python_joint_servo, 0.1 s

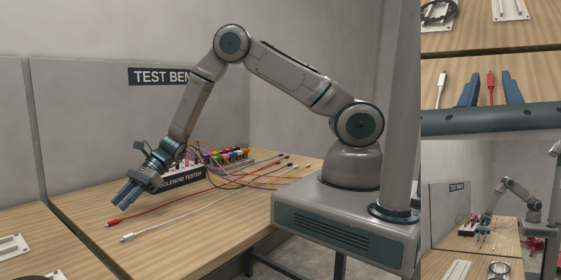R joints -32 52 0 102 102 46 30, 498 450 55, 1 83 -56, 100 0 2, 33. Torso joints 561. Base. Camera -201 786 377, 70 -69 -20, -70 -71 -1
arm.servo_j([-0.551, 0.900, -0.006, 1.783, 1.778, 0.806, 0.528])
arm.gripper.move(0.033)
torso.move(0.561)
base.move(0.000, 0.000, 0.000)

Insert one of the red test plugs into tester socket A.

arm.servo_j([-0.561, 0.946, 0.006, 1.754, 1.802, 0.796, 0.512])
arm.gripper.move(0.027)
